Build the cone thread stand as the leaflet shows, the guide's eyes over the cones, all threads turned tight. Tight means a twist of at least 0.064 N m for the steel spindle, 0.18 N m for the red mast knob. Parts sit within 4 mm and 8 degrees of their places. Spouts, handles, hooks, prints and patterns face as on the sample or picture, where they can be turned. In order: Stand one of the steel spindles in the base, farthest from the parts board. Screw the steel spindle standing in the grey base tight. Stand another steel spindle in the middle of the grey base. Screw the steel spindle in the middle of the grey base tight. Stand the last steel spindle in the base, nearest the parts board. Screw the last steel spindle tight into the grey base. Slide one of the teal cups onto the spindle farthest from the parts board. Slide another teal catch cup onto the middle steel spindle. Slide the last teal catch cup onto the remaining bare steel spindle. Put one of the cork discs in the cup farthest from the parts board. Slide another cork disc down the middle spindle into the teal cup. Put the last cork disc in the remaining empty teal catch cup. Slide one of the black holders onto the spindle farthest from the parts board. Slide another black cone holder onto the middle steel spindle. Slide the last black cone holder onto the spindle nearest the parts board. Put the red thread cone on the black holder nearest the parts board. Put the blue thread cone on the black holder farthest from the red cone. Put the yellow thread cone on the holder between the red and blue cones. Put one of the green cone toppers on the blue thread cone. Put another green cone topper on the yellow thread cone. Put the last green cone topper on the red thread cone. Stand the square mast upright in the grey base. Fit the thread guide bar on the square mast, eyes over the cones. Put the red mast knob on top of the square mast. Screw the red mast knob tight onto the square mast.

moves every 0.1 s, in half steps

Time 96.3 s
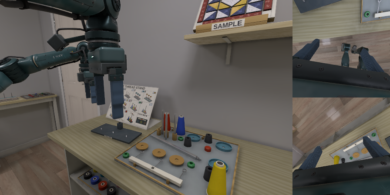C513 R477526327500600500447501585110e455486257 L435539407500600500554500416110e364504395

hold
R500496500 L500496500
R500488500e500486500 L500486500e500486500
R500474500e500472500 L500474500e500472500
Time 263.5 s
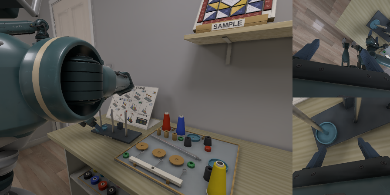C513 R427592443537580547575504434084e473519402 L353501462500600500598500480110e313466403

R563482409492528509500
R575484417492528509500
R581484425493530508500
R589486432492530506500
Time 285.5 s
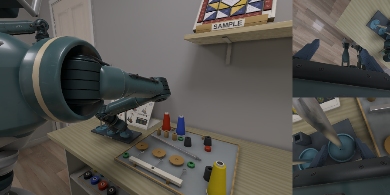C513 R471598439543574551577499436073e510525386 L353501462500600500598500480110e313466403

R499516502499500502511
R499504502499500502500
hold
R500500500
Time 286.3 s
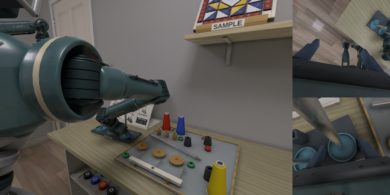C513 R471600439543575550577499436084e509526386 L353501462500600500598500480110e313466403

R484476478500506500500
R477466459500510500500
R479462439499512502500
R502462422499516502500e515486492
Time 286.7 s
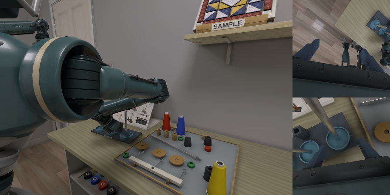C513 R466593428546575547572500430084e509525386 L353501462500600500598500480110e313466403

R532468414500520500496e525468487
R567476426501522498500e547466467
R590484443500522500500e564472445
R595494461500520500500e564480436
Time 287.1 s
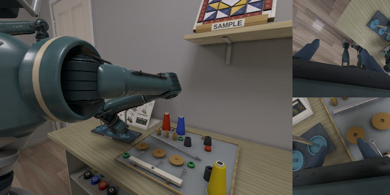C513 R481588414553575540560500420080e519519379 L353501462500600500598500480110e313466403

R586500477501516498500e551484441
R564506487500512497500
R543508493498508499500
R522506496500504500500
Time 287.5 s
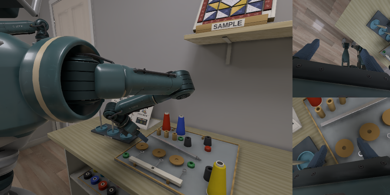C513 R494589411556575535553500415080e527517369 L353501462500600500598500480110e313466403

hold
hold
hold
R502510501498502499497
R505524504500502497496
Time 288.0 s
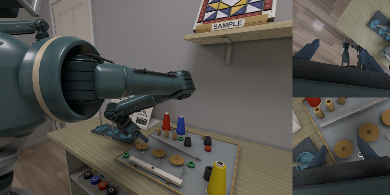C513 R494590411557574535553500415077e527517369 L353501462500600500598500480110e313466403

R503536503500500497500
R502542501498500499497
R500538500
R500530500500500500497
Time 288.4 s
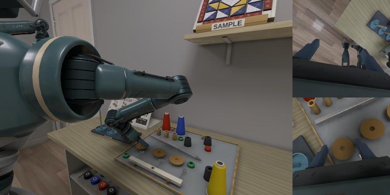C513 R495598411558574534552498415073e525522370 L353501462500600500598500480110e313466403

R500520500
R500510500
hold
hold
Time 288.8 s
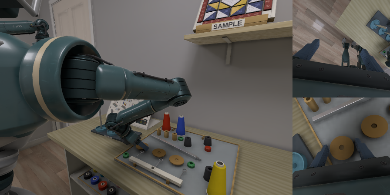C513 R495601411558574535553498415070e525523370 L353501462500600500598500480110e313466403

R500500500500500500497
hold
R500500500500500500497
hold
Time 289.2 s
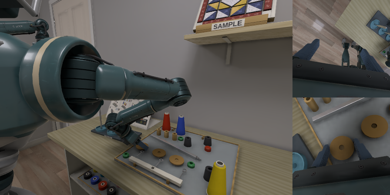C513 R495601411558574535553499415064e525523370 L353501462500600500598500480110e313466403

R500500500500500500497
hold
hold
R500488500500500500496
R500474500500500500509
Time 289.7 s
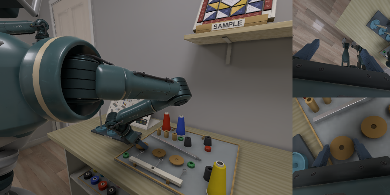C513 R495599411558574535553499415063e525523370 L353501462500600500598500480110e313466403

R499456502e507474498
R496440502500498500500e507464498
R489422506e511458496
R480410511500496500500e502458504
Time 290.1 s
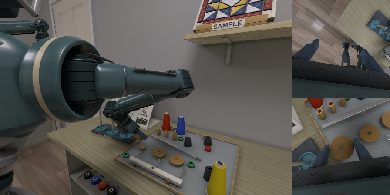C513 R493585412557574535554499416063e527516369 L353501462500600500598500480110e313466403

R466406518500494500500e494454516
R452408527500490500500
R440416535500488500500
R429428542500486500500e454446553
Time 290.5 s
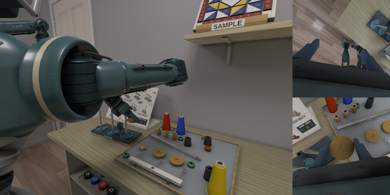C513 R482566419554574540560499420063e523507375 L353501462500600500598500480110e313466403

R420440547500484500500e437440560
R411452550500482500500e432438557
R409466553500480500500e427456553
R406476556502480501500e428476549
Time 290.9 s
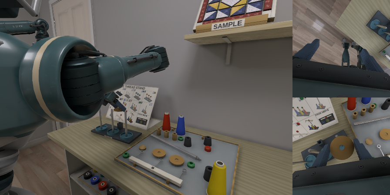C513 R463556430549574546570498429063e509495387 L353501462500600500598500480110e313466403

R403486556500480503500e427490545
R400494556500480500500
R402504555500480500500
R405512555502480501500
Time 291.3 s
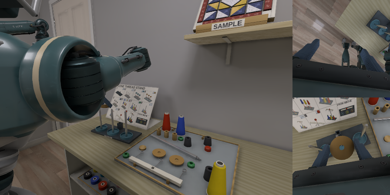C513 R442556442541574553580499440063e492494397 L353501462500600500598500480110e313466403

R414518550500482503500
R426522542502484501500
R447518531502488501500
R466516521500492500500
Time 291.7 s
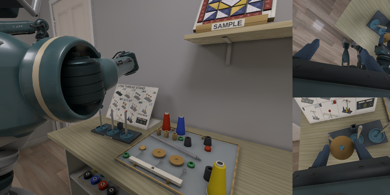C513 R427560450535574557585499448063e479498401 L353501462500600500598500480110e313466403

R484508512500496500500
hold
hold
R501500498
hold
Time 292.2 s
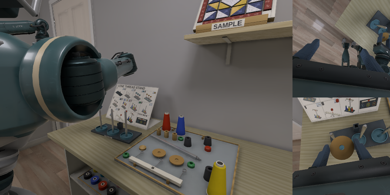C513 R426560451535574557586499449063e477499402 L353501462500600500598500480110e313466403

hold
R502500528
R504502556
R503504564
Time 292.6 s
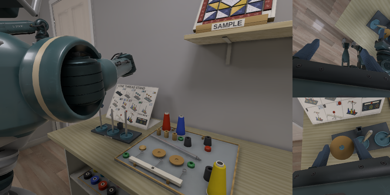C513 R426561459535574557586499449063e476500402 L353501462500600500598500480110e313466403

R501506554
R501506535502498501500
R500508518
R500512506
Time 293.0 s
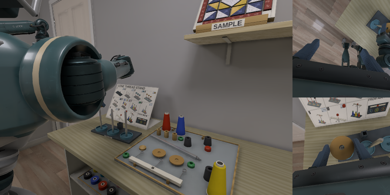C513 R427562465534574558586500449063e474502403 L353501462500600500598500480110e313466403

R499518502
R500522500
R500528500
R500548500
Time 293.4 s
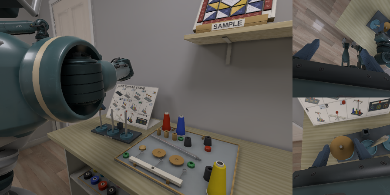C513 R427568466534574558586500449063e473505403 L353501462500600500598500480110e313466403

R500574500e486532504
R500594500e479548503
R500604500
R500602500
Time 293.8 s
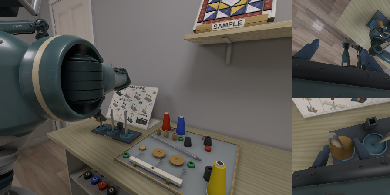C513 R427588465534574558586499449063e470515403 L353501462500600500598500480110e313466403

R500588500500500500500
R500552500
R500520500500500500511
hold
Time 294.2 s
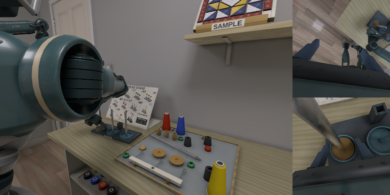C513 R426597466534574558586500450073e467522402 L353501462500600500598500480110e313466403

hold
hold
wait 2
R499496486499504502500
R495488469497508503500
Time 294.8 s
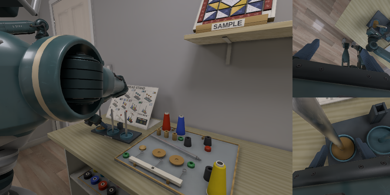C513 R426597465535574557586499449074e467522402 L353501462500600500598500480110e313466403

R498478451497510503500
R508472433497514503500
R530472420497518503500
R552472416496520502500e554474496
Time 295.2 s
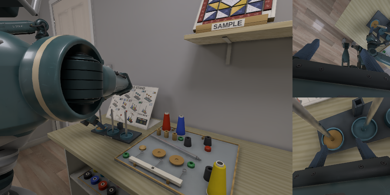C513 R428592451538576553580501441074e473519402 L353501462500600500598500480110e313466403

R571476419496522502500
R581482425496522502500
R587486430499522502500
R589488434499524502500
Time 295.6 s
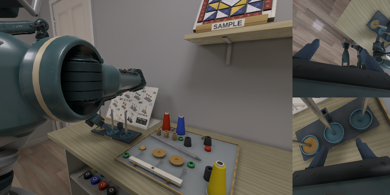C513 R445588434544578545570501429074e489516399 L353501462500600500598500480110e313466403

R592490437497524500500e574488469
R595492440498524499500e573484465
R597496444498522499500
R595498445498522499500
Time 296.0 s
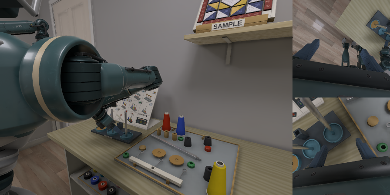C513 R464586421551578536557501418074e505513391 L353501462500600500598500480110e313466403

R597498447498524499500
R599498448500524497500
R600502449501522496500e565486437
R599504451501522496500
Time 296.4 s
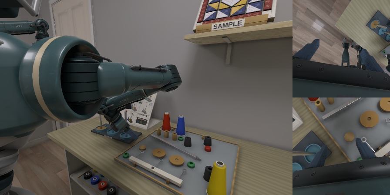C513 R486586410557577527543500410074e520511378 L353501462500600500598500480110e313466403

R599504454501522496500
R598506455501522496500
R591506460501520496500
R577506466501516496500e531492440
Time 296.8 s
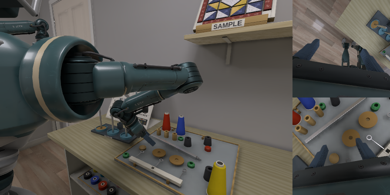C513 R506587400563576518528500404074e532511361 L353501462500600500598500480110e313466403

R558506476501512496500
R537504485501508498500
R519504493500506500500
hold
